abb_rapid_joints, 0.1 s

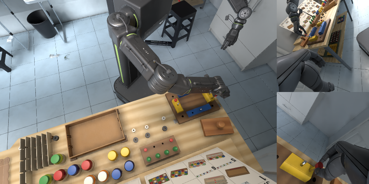R joints 84 18 -109 71 92 -31 -1, 602 8 66, 0 0 -100, 59 81 0, 7, tips 13 24 104, 13 49 105, 6 38 53, -8 36 47, -18 35 43. L joints 87 74 -112 86 132 -54 -86, 459 381 75, 0 1 -100, -25 97 1, 50, tips 13 -8 105, 20 -71 105, 5 -70 106, -8 -34 55, -18 -33 50. Torso joints 673. Base. Camera 497 -561 845, -29 33 -90, 76 65 -1
T_ROB_R: MoveAbsJ [83.9,18.0,-109.3,70.8,91.6,-30.9,-0.6], vmax, fine, tool0;
T_ROB_R: g_MoveTo 6.5;
T_ROB_R: Set_thumb [12.9,24.4,104.0];
T_ROB_R: Set_index [13.2,49.3,105.4];
T_ROB_R: Set_middle [5.7,37.7,52.7];
T_ROB_R: Set_ring [-8.3,35.6,47.5];
T_ROB_R: Set_little [-18.3,34.6,42.7];
T_ROB_L: MoveAbsJ [87.1,74.4,-112.3,85.8,132.1,-54.4,-85.6], vmax, fine, tool0;
T_ROB_L: g_MoveTo 50.2;
T_ROB_L: Set_thumb [12.5,-7.6,104.9];
T_ROB_L: Set_index [19.5,-70.5,105.4];
T_ROB_L: Set_middle [5.2,-70.3,105.8];
T_ROB_L: Set_ring [-8.2,-34.0,55.2];
T_ROB_L: Set_little [-17.5,-33.1,50.1];
Set_torso [673.0];
Set_base [0.0,0.0,0.0];

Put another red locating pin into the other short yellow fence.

T_ROB_R: MoveAbsJ [83.6,17.9,-109.4,70.6,91.4,-30.6,-0.5], vmax, fine, tool0;
T_ROB_R: g_MoveTo 0.0;
T_ROB_R: Set_thumb [13.7,36.4,100.5];
T_ROB_R: Set_index [15.1,36.8,100.8];
T_ROB_R: Set_middle [5.7,37.7,52.6];
T_ROB_R: Set_ring [-8.4,35.0,48.1];
T_ROB_R: Set_little [-17.7,33.8,43.3];
T_ROB_L: g_MoveTo 50.6;
T_ROB_L: Set_thumb [12.6,-7.7,105.0];
T_ROB_L: Set_index [19.5,-70.2,105.4];
T_ROB_L: Set_middle [5.1,-70.0,105.8];
T_ROB_L: Set_ring [-8.2,-34.0,54.9];
T_ROB_L: Set_little [-17.3,-33.1,50.3];
